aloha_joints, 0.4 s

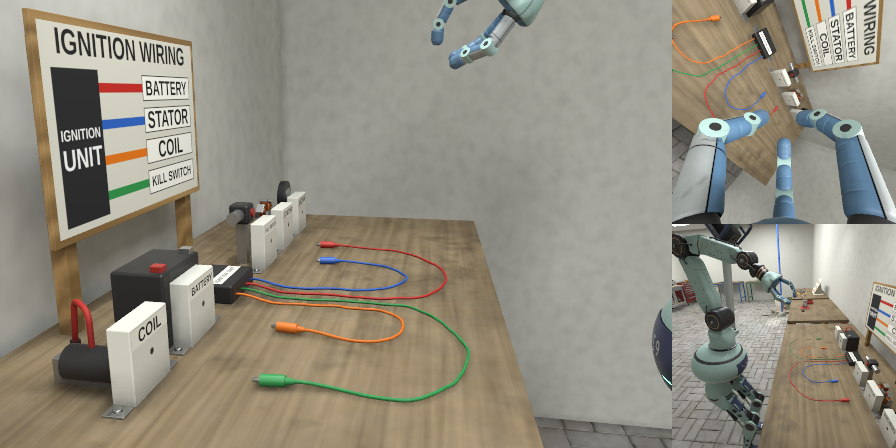R joints 9 -31 132 4 23 42, 384 -57 375, 74 -10 -67, 36 -78 52, 36, tips 0 -28 147, 21 13 147, -21 13 147. Torso joints 276. Base. Camera 344 821 317, 23 -95 -23, -97 -24 0
[0.160, -0.546, 2.313, 0.077, 0.399, 0.732, 0.25, 0.000, -0.028, 0.147, 0.021, 0.013, 0.147, -0.021, 0.013, 0.147, 0.276, 0.000, 0.000, 0.000]

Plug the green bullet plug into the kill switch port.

[0.152, -0.557, 2.318, 0.064, 0.401, 0.747, 0.17, 0.000, -0.023, 0.146, 0.020, 0.012, 0.146, -0.020, 0.012, 0.146, 0.276, 0.043, -0.017, 0.074]
